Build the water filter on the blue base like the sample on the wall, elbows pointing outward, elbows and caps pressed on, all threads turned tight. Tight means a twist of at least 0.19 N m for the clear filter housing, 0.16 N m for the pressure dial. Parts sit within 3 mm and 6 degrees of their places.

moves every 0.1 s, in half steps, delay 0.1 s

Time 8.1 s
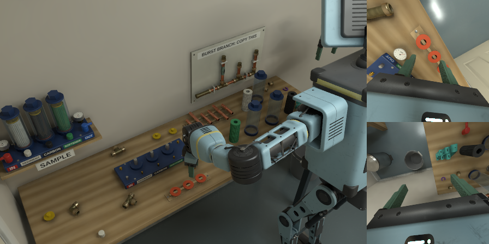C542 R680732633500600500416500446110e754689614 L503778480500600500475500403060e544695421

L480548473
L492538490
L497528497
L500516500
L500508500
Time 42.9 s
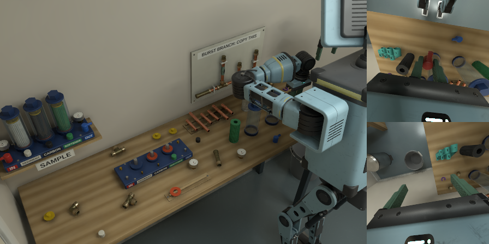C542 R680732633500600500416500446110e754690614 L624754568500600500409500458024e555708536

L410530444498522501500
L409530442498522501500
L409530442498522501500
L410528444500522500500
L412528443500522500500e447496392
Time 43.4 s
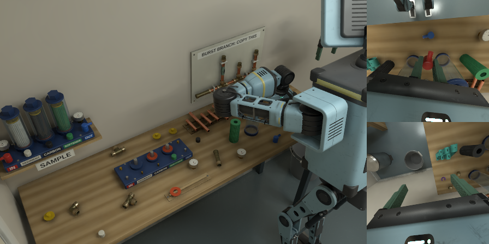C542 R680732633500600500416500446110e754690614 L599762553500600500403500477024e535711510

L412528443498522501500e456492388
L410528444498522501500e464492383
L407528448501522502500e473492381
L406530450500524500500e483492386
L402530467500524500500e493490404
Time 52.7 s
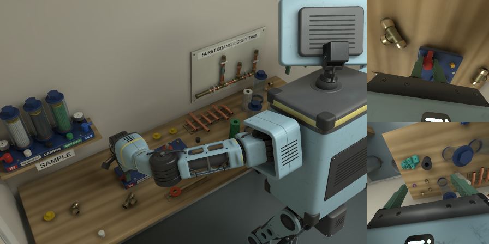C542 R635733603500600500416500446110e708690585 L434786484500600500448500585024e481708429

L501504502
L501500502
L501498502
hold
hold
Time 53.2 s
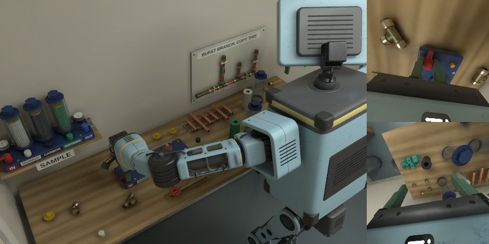C542 R634732603500600500416500446110e708689585 L434786484500600500448500585024e482707428

hold
L501496502
hold
L501496502499500498514
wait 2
L500504500500500500500
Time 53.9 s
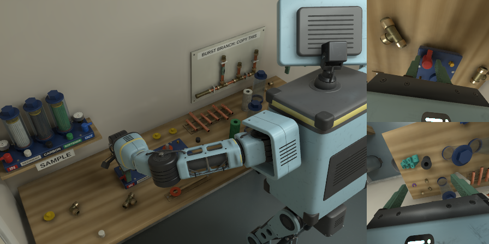C542 R634732603500600500416500446110e708689585 L434785484500600500448500586038e482707428

hold
hold
L501500497
hold
hold
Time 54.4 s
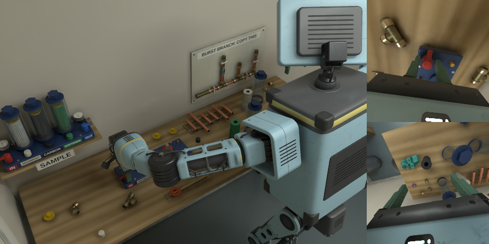C542 R634732603500600500416500446110e708689585 L434785484500600500448500585038e482707428

L500476500
L502450499500500500522
L517430495500504500500
L541430489500510500500
L570460482500518500500
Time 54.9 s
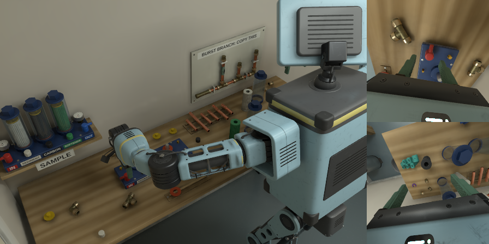C542 R634732604500600500416500446110e708689585 L436774483500600500450500587060e482704424

L593496474499526498500
L604518470499528498500
L606524469499530498500
L607526471501530497500
L607526471501528497500
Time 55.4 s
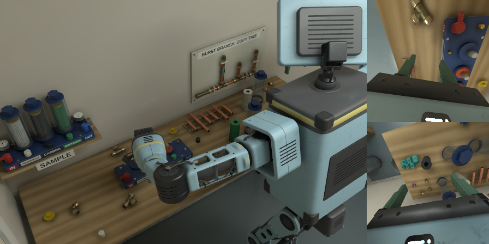C542 R634732603500600500416500446110e708689585 L465775475499600500476500597060e489699405

L603524471499526498500
L593524474499524498500
L571530479501520497500
L546536485501514497500
L521536493
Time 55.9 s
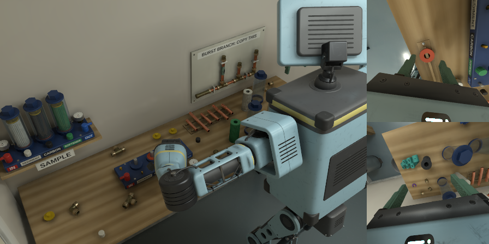C542 R634732603500600500416500446110e708689585 L486783468500600500495500600060e493696398

L506532500
L500520500
L500508500
L500502500
L500502500
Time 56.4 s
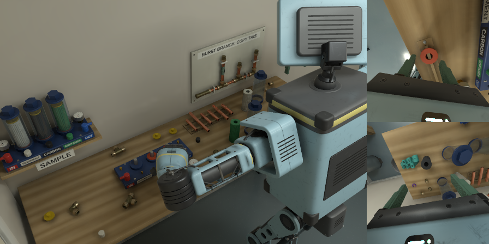C542 R634732603500600500416500446110e708689585 L487787468500600500496500600060e492697400

hold
hold
hold
L496510502
L493522503499500503500
L494526502
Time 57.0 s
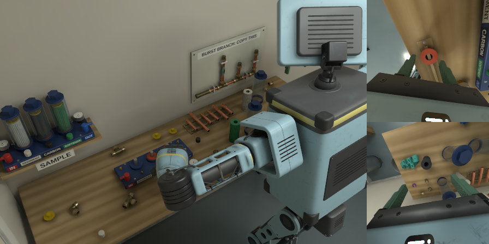C542 R634732603500600500416500446110e708689585 L486789469500600500496500600060e491698401

L496522502500500500500
hold
L500504500
hold
L500500500500500500483
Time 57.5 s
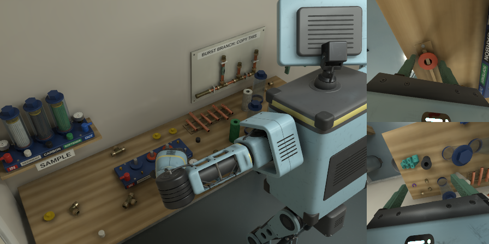C542 R634732603500600500416500446110e708689585 L486793469500600500496500600060e490699402

hold
hold
hold
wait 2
L495480504
L488460512502500499500
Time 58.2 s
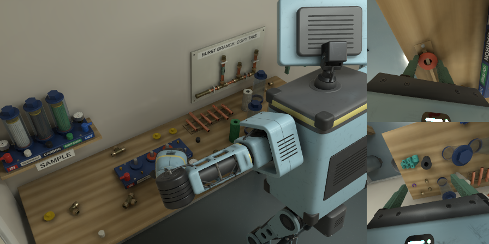C542 R634732603500600500416500446110e708689585 L486792469500600500496500600046e490699402

L462454529
L438458545
L427462558
L421466561498500501500
L423466560
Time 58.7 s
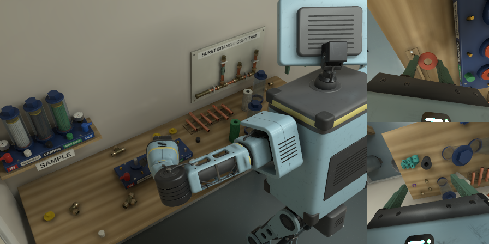C542 R634732603500600500416500446110e708689585 L472781480500600501496499600046e487701410

L425464559
L422464558
L422466558e480506571
L426468557
L433470552499498503500
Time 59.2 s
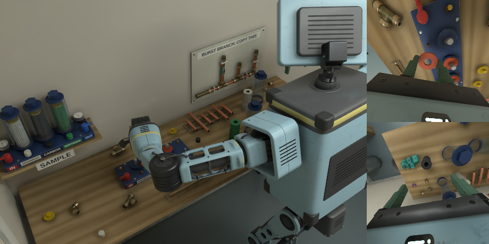C542 R634732603500600500416500446110e708689585 L451771496501600500496500600046e481704428

L451494538
L469516524
L485528511
L494524502
L499516498
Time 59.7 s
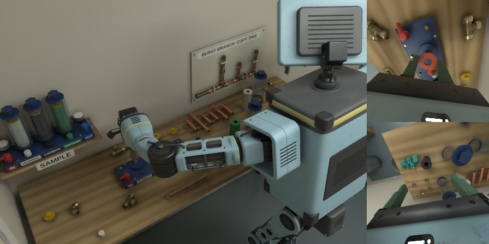C542 R634732603500600500416500446110e708689585 L442772504500600500495500600046e480707438

L501508497
L502504499
L500502500
hold
hold
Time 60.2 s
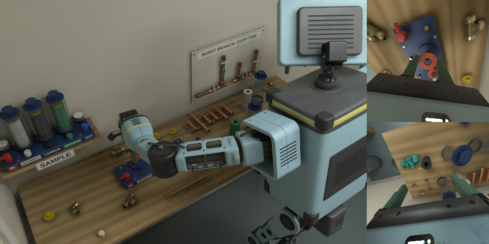C542 R634732603500600500416500446110e708689585 L442774503500600500495500600046e480708438

hold
L500504500
L499510498
L499520498
L499526498
L499530498
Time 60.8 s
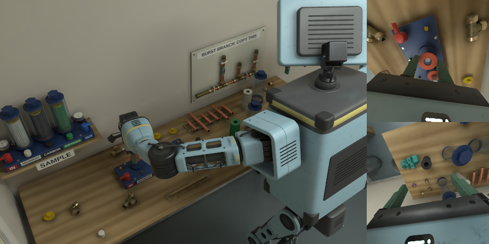C542 R634732603500600500416500446110e708689585 L442777503500600500495500600046e480708438

L500532500
L502530499500502500500
L502526499
L500514500
L500506500
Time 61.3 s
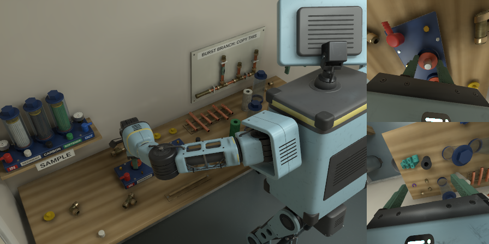C542 R634732603500600500416500446110e708689585 L442785503500600500496500600046e481712439

hold
hold
L500502500500500500514
hold
hold
hold
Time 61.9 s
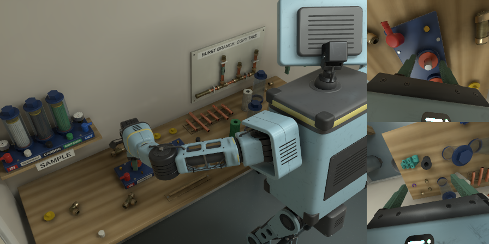C542 R634732603500600500416500446110e708689585 L442785503500600500496500600060e481712439

hold
hold
L500476500
L501450502
L510426509500502500500
L527416517500506500478
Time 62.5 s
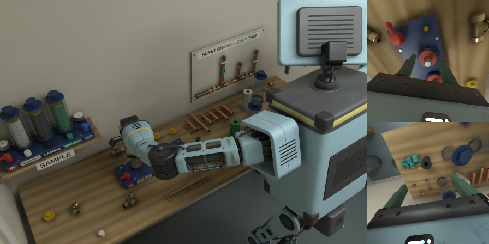C542 R634732603500600500416500446110e708689585 L442778503500600500496500600060e481709437

L550430531500510500500e496472500
L573456546499514498500
L585488554499518498500
L588508557500518500500
L588522555500518500500
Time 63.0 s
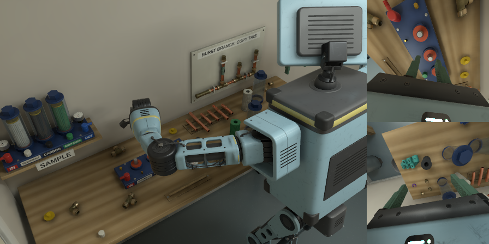C542 R634732603500600500416500446110e708689585 L459766514500600500508500600038e480706441

L588522555500518500500
L590524556499520498500
L590522556501520497500e504512550
L588522555502518499500e505510554
L588522555500518500500
